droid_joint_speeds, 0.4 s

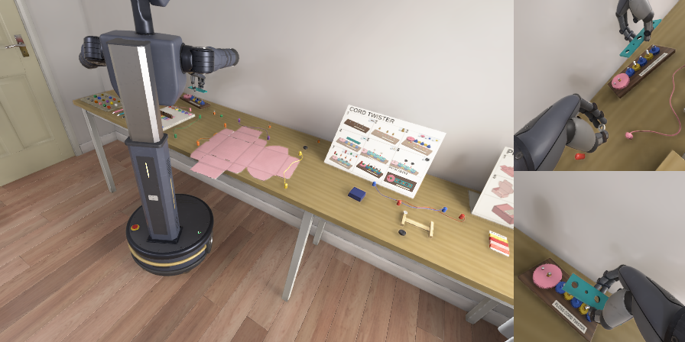R joints 82 20 -100 90 46 -88 107, 593 -76 115, -1 0 -100, 86 -51 -1, 32, tips 15 24 124, 23 71 125, 6 71 125, -10 41 59, -21 40 54. L joints 65 41 -72 78 80 -51 -15, 637 181 103, 0 0 -100, -69 72 0, 10, tips 16 -35 124, 24 -59 125, 6 -60 125, -10 -41 63, -22 -40 56. Torso joints 726. Base. Camera -1132 -478 723, 81 -2 -59, 3 -100 8

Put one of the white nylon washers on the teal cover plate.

[-0.12, -0.21, 0.01, -0.33, -0.02, -0.09, 0.18, 0.82, 0.000, 0.000, 0.000, 0.000, 0.000, 0.000, 0.000, 0.000, 0.000, 0.000, 0.000, 0.000, 0.000, 0.000, 0.000, 0.00, 0.00, 0.00, 0.00, 0.00, 0.00, 0.00, 0.94, 0.000, 0.000, 0.000, 0.000, 0.000, 0.000, 0.000, 0.000, 0.000, 0.000, 0.000, 0.000, 0.000, 0.000, 0.000, 0.000, 0.000, 0.000, 0.000]
